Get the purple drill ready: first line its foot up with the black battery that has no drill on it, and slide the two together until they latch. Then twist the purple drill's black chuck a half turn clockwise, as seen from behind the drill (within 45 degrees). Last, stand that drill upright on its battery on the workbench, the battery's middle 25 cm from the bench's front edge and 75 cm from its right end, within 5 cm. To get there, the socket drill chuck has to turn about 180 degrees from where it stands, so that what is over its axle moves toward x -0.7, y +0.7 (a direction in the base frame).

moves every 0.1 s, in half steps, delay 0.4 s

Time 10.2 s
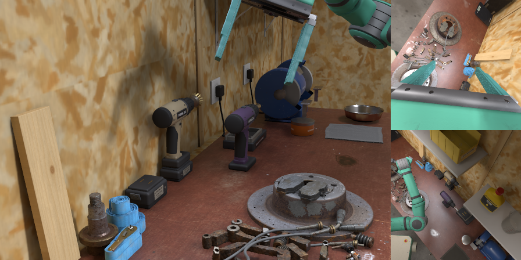C517 R525539456464586463407465510128e614524539

hold
R499506502501496498500
R494514506503488499500
R487530513508476498500
R481548521514464497500
R477566528518452498500
R471576536520442499500e463528480
R468578537523438498500
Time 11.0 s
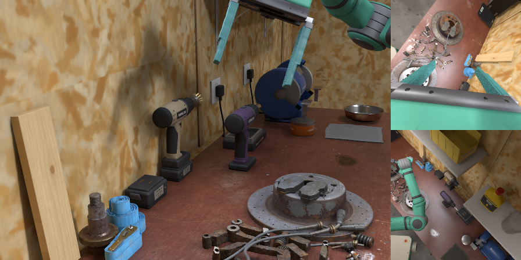C517 R524542457467587463406466503128e613526539

R470576538526438501500
R471570536526438501500
R472566534526438501500e463494473
R475562531526438501500e472468477
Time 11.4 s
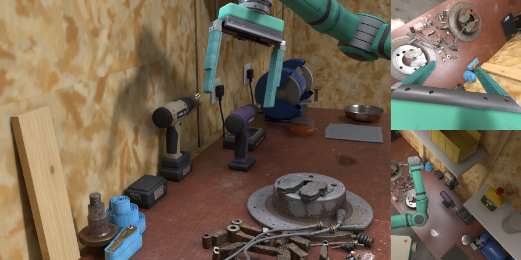C517 R518557464483592465413470462128e606532535

R475554531526438501500e473470475
R476548529526438501500e470486473
R478546526524436499500e473474475
R480540523524436499500e478464476
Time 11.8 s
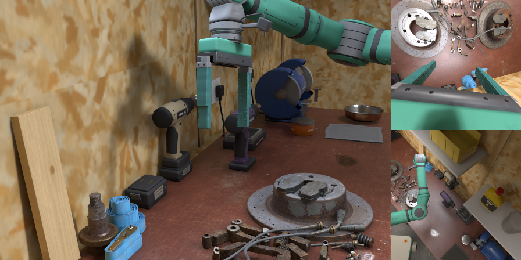C517 R511574473499598481447483417128e595532528

R482536524526438498500e478476476
R484532521526438498500e478490478
R482528519524438497500e483494482
R483524518524438497500e485494483
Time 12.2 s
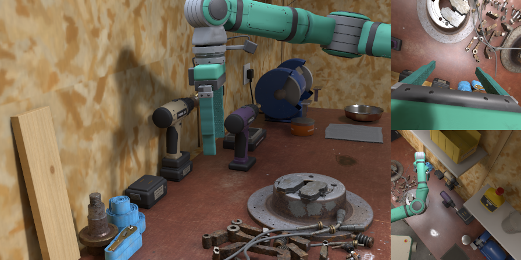C517 R507584479504600500493501400128e589527522

R483524518525438495500e487492487
R483520515525438495500e491490489
R484518513525438495500e496490492
R486516514525438495500e499490497
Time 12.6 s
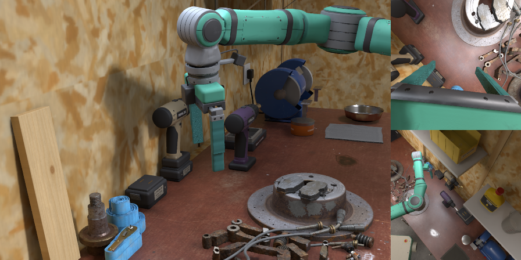C517 R503590483503598518534516407128e586525518

R484516513525440495500e503488499
R482516512525440495500e505488503
R483514511524438492500e508488506
R483512511524438492500e513502513
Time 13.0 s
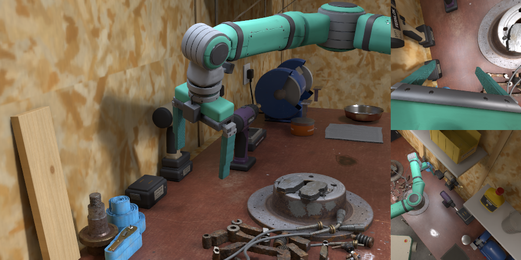C517 R500595486494593536573529439128e583524516

R482514509523438494500
R482516509523438494500
R483512508526440493500
R481514507525440495500
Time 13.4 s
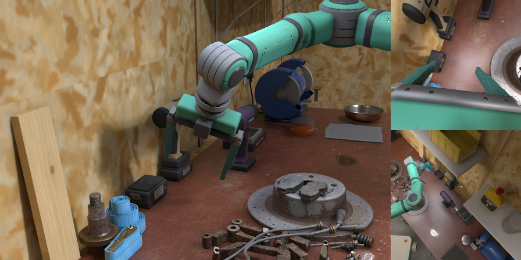C517 R495598489476585548595531492128e585521517

R479516506523438494500e527484520
R479518510523438494500e529482522
R478520507523438494500e529488522
R477524509522442493500e527494520
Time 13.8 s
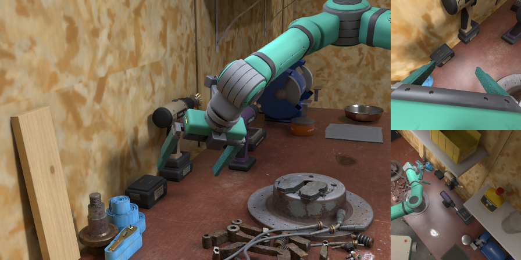C517 R491602491457577547588523542128e589520521

R476522508518448495500e522498517
R478520507514462497500
R485514504508474498500
R492508502504486498500
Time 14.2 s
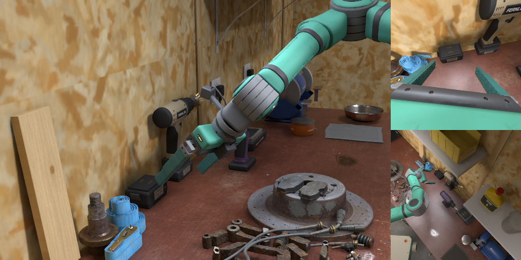C517 R486607493441572537559507580128e595517525

hold
hold
R500502500
R493508503
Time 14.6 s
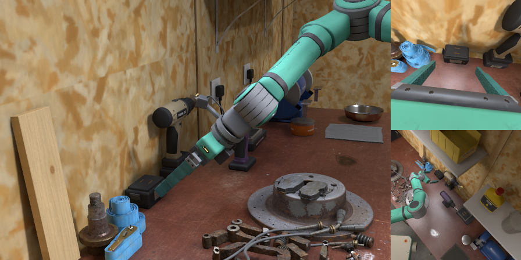C517 R483610494436571529541500591128e597518527

R484516506
R472528510
R462538513
R464540514
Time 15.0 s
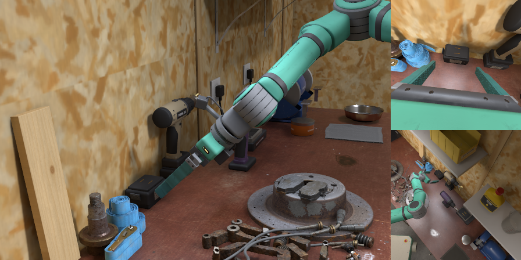C517 R482611495436571529541500591128e597518527

R470532513
R480520508
R491510503
hold
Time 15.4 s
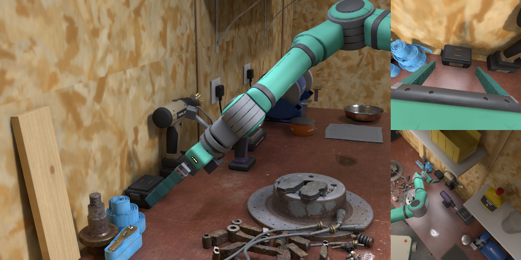C517 R476617497436571529541500591128e594523526

hold
R500498500500500500460
R500500500500500500460
R498500499499500502460
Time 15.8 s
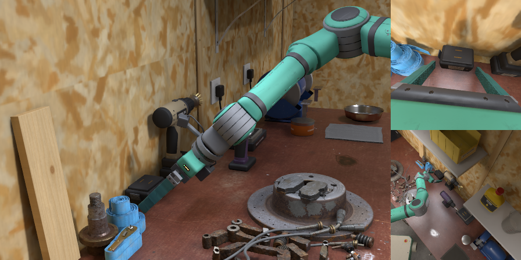C517 R472622499436571529541500591128e591528524

R500500500500500500490
R500498500500500500490
R500486500499500502490
R498472499
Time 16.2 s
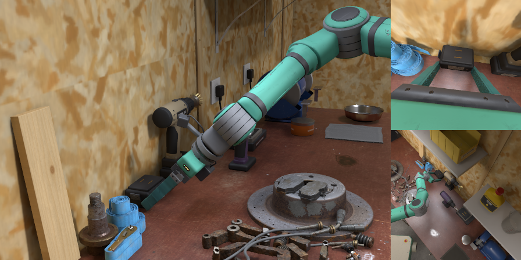C517 R472621499436571529541500591100e592528524

R498460499
R500458500
R500472500502500504500
hold
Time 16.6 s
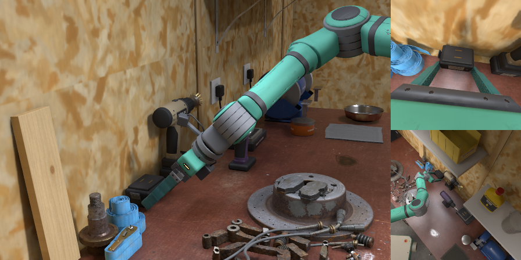C517 R472620499436571528541500591100e592527525

hold
R500496500
R503494499
R513494502
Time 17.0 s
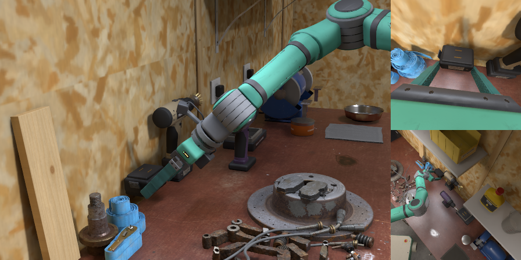C517 R472614498435571529541500591100e593523525

R531492504502498501500
R557488509502500501500e537478524
R582484514501504503500e551472532
R603486518501512503500
R618486525500520500500
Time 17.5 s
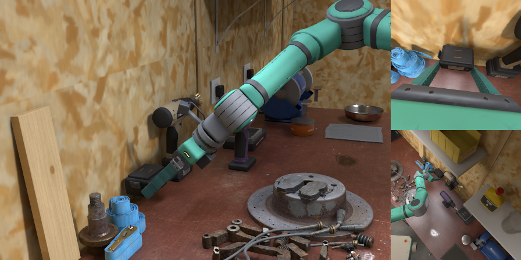C517 R473614498435571528541500591100e594522525

R622486530500528500500
R622490538500534500500
R622494545500536500500e549486520
R619496553502536501500e552486520
